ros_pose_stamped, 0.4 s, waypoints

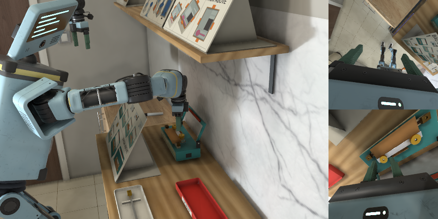R 573 -385 133, 0 1 -100, 75 66 1, 36. L 451 192 455, 0 0 -100, 0 -100 0, 110. Base. Camera -401 -1426 799, 60 70 -38, 74 -67 -5
right_pose: {position: {x: 0.5730, y: -0.3846, z: 0.1327}, orientation: {x: -0.413, y: -0.911, z: -0.004, w: 0.002}}
right_gripper: {position: 0.0364}
left_pose: {position: {x: 0.4509, y: 0.1924, z: 0.4555}, orientation: {x: 1.000, y: 0.000, z: 0.000, w: 0.000}}
left_gripper: {position: 0.1100}
base: {forward: 0.0000, left: 0.0000, turn_left: 0.000}

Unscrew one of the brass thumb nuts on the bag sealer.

right_pose: {position: {x: 0.5742, y: -0.3863, z: 0.1293}, orientation: {x: -0.541, y: -0.841, z: -0.001, w: 0.003}}
right_gripper: {position: 0.0334}
left_pose: {position: {x: 0.4509, y: 0.1924, z: 0.4554}, orientation: {x: 1.000, y: 0.000, z: 0.000, w: 0.000}}
base: {forward: -0.0001, left: 0.0000, turn_left: 0.000}
